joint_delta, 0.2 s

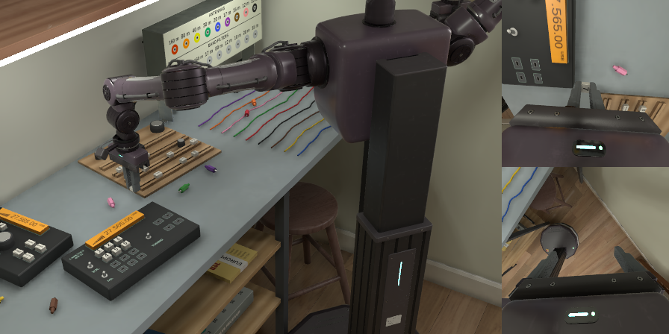R joints 17 136 -7 126 -72 43 123, 325 -393 330, 0 0 -100, 0 -100 0, 110. L joints 69 116 -90 97 -70 7 14, 207 624 98, 0 0 -100, 85 52 0, 15. Torso joints 805. Base. Camera -1244 736 1038, 81 -25 -53, -31 -95 -3

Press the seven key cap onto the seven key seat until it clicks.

R498500501499500500500500 L487568469492532527432485 B500500500
